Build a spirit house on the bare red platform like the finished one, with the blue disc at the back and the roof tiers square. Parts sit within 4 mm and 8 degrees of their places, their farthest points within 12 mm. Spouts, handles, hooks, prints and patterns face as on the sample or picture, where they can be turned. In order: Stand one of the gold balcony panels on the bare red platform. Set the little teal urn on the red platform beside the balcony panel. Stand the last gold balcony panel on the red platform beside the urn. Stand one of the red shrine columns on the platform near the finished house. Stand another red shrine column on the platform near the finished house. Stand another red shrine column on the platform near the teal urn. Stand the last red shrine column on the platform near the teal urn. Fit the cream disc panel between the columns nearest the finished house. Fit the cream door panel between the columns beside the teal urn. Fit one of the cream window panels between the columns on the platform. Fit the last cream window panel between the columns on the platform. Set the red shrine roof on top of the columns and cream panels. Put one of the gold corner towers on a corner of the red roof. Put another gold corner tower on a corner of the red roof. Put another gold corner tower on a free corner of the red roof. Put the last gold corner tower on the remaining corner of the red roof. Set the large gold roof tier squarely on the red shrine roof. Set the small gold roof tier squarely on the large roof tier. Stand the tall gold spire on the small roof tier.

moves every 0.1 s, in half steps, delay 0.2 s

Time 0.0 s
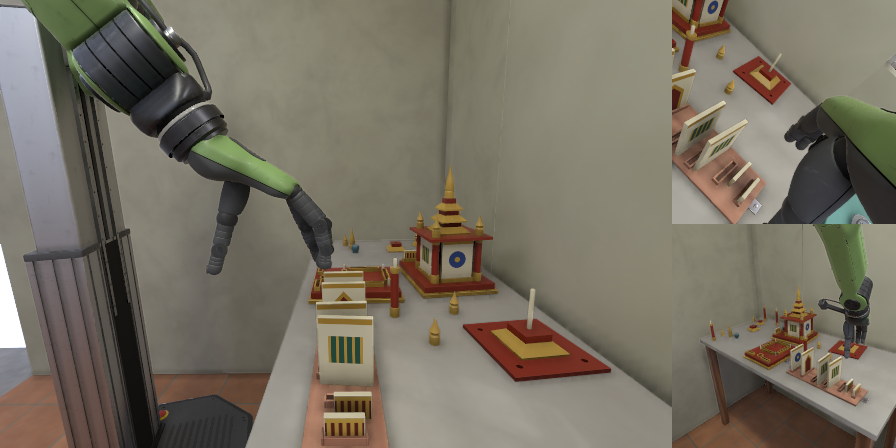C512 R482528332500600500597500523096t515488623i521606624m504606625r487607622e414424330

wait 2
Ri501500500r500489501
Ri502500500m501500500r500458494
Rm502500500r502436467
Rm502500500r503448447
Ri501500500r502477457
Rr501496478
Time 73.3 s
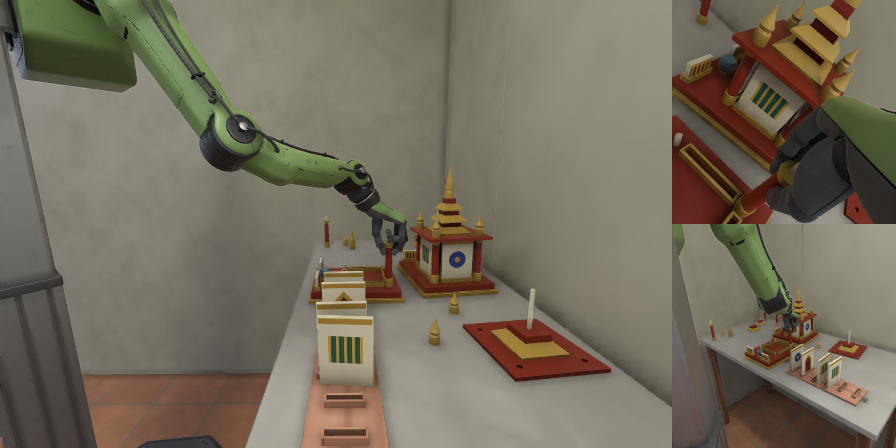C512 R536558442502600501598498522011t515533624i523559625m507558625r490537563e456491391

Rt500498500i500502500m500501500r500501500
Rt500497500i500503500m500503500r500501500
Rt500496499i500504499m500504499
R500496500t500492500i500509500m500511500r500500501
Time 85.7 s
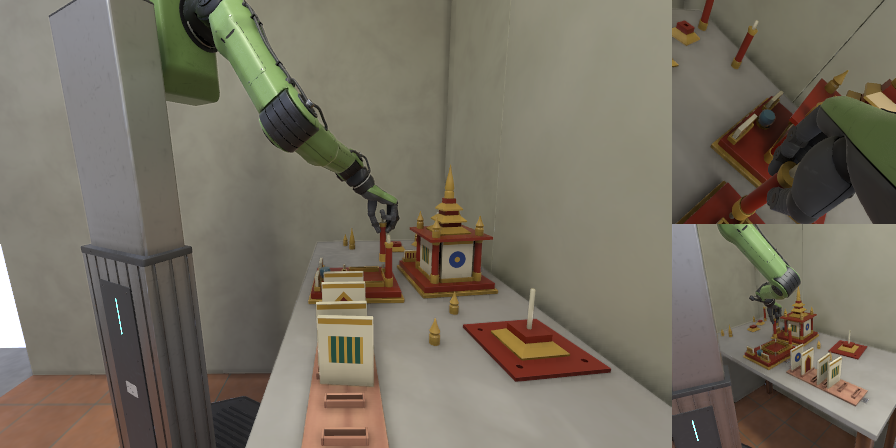C512 R536551472504600501596496528010t515533624i524557625m506558625r490536563e481482399

R500510500500496500500
R500510500
hold
hold
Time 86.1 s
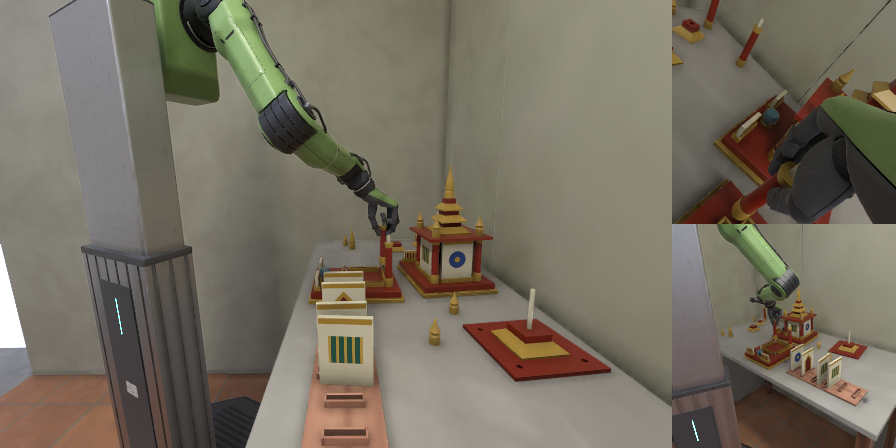C512 R537553472504600501595496530010t515533624i524557625m506558625r490536563e480483400

hold
R500508500500498500500
R500514500500496500500
R500516500500496500500
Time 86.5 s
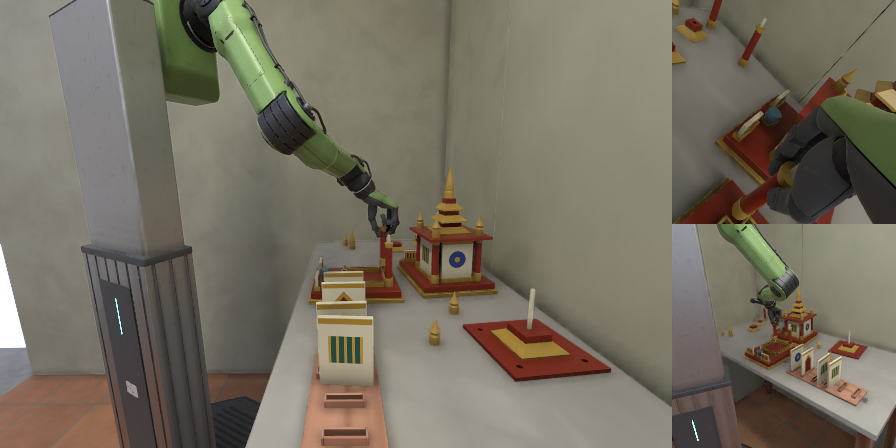C512 R537554472503600501595496531010t515533623i524557625m506558625r490536563e480483400

R502518499500496500500
R502520499500496500500
R500518500500496500500
hold
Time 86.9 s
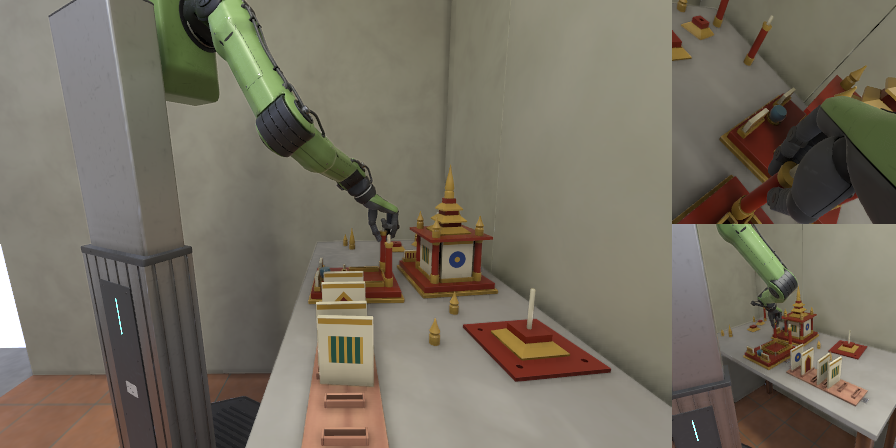C512 R537558472503600501594496534010t515533623i524557625m506558625r490536563e478484401

hold
R500506497500500500500
hold
hold
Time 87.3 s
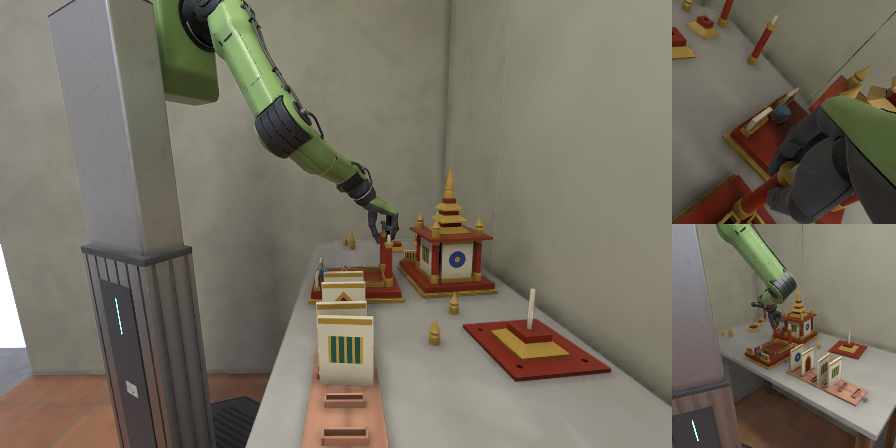C512 R536558472503600502593496535010t515533623i524557625m506557625r490536563e478485401

R500502500t501511497i499494498m500494498r500499501
R500500500t500504499i500498499m500498499
R500500500t500499500i500501500m500501500r500501500
Rt500498500i500502500m500502500r500501499
Rt500497500i500503500m500503500
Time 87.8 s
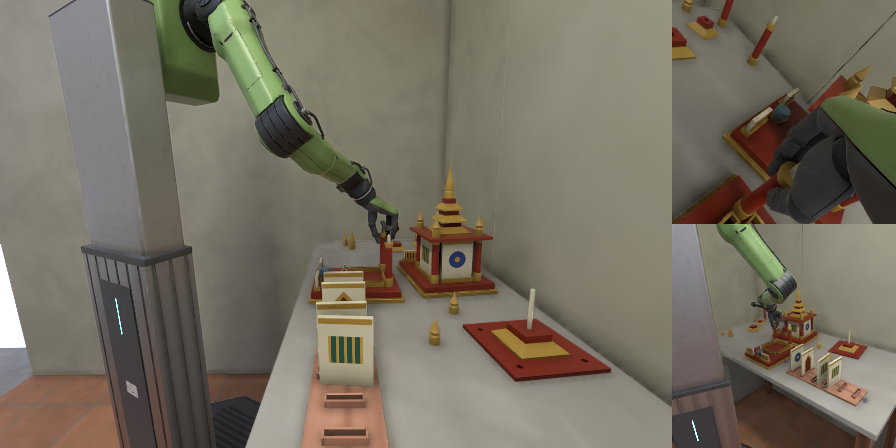C512 R536558472503600501594496535013t515531624i525559625m506559625r490536563e478484401

R500498500t500496500i500504500m500504500
R500482500t500491500i499512500m500512500r500502502
R500466503500504497500t500494500i499510500m500510500r500503502
R503454518500506497500r500503503
R507450537503506498500
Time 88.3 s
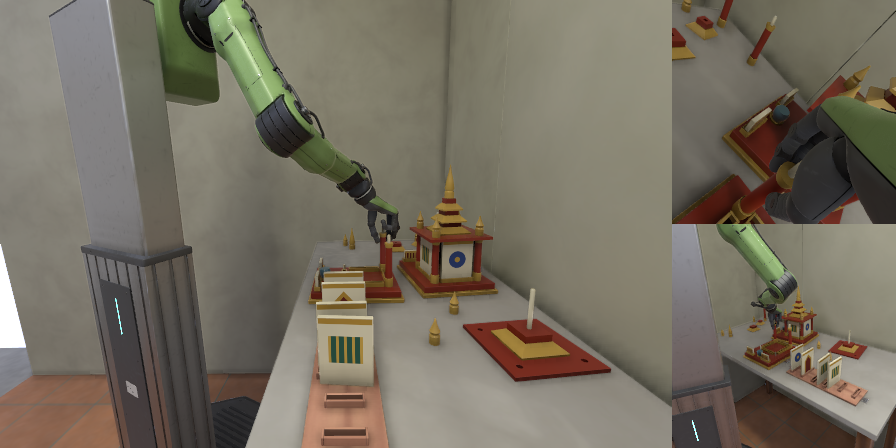C512 R536556472504600502594496535027t515525624i524567625m507567625r490537564e479483400

R510466555505500497500t500500501r500501501
R511488563505494497500
R511498556503492498500
R508502541503492498500
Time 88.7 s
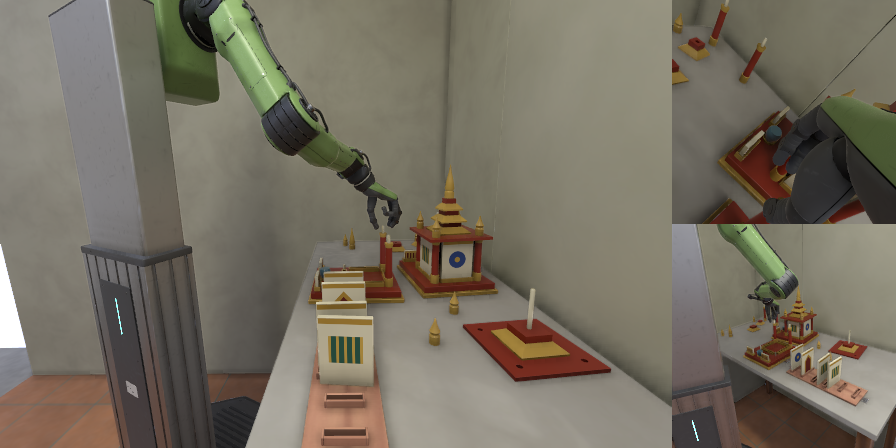C512 R538547481506600504594493533033t515523624i524571625m507571625r490540566e481486406

R502500520
R499500506
hold
hold
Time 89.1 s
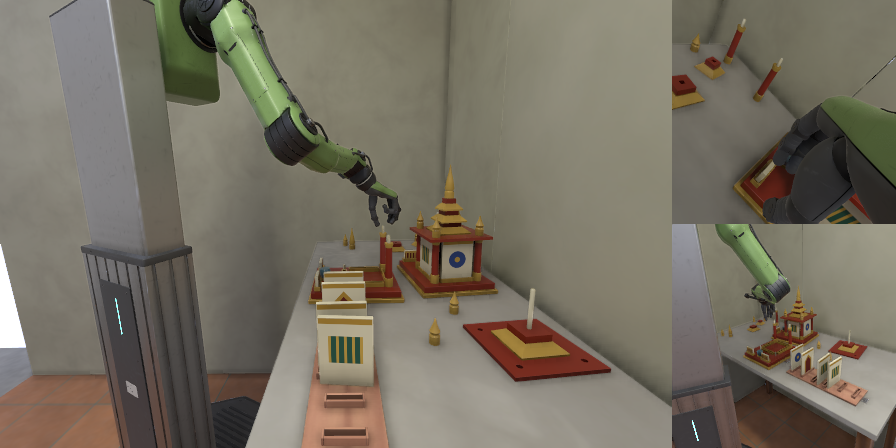C512 R539548488507600506593491537033t515523625i524571625m507571625r490540566e480488411

B503500498
B512500494
B525500489
B538499483
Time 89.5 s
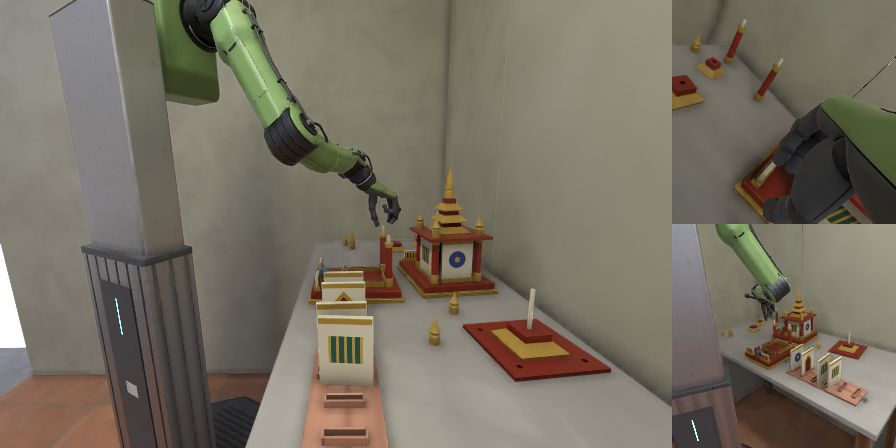C512 R540547488507600506593491536033t515523625i524571625m507571625r490540566e481488412

B548499478
R503504505 B556499476
B560499474
B562498472
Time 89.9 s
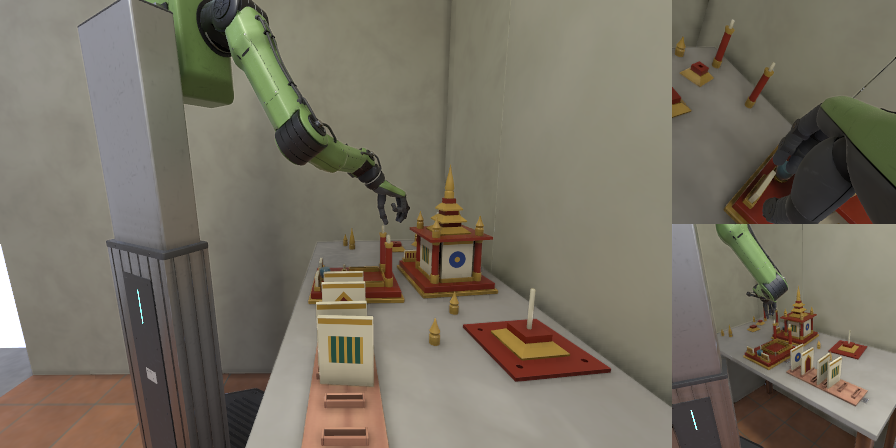C512 R551547496507600506595491531033t515523625i524571625m507571625r490540566e489488424

B561498472
B557499475
B550499479
B540499481
